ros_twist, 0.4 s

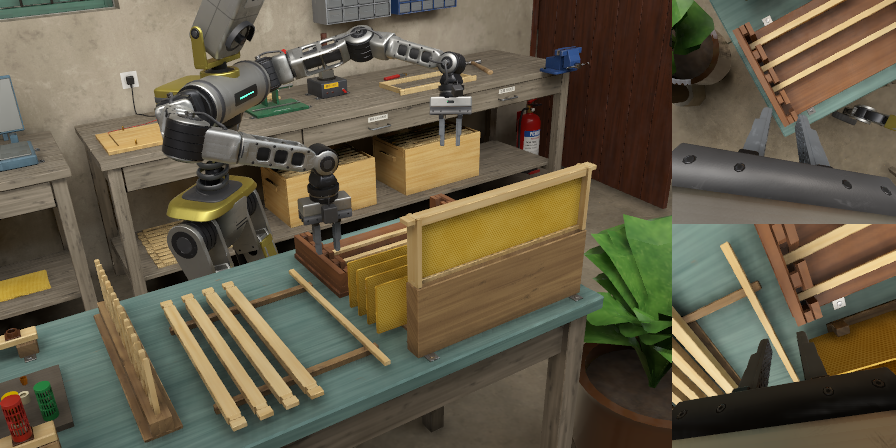R 431 -267 137, 0 0 -100, 77 64 0, 32. L 602 222 239, 5 -29 -96, -98 -17 0, 30. Base. Camera 965 -1463 801, -36 83 -42, 93 37 -6

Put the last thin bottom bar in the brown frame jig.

right_twist: {linear: {x: -0.018, y: -0.096, z: 0.014}, angular: {x: 0.02, y: -0.01, z: 0.39}}
right_gripper: {position: 0.032}
left_twist: {linear: {x: 0.000, y: 0.000, z: 0.000}, angular: {x: 0.00, y: 0.00, z: 0.00}}
left_gripper: {position: 0.030}
cmd_vel: {linear: {x: 0.000, y: 0.000}, angular: {z: 0.000}}
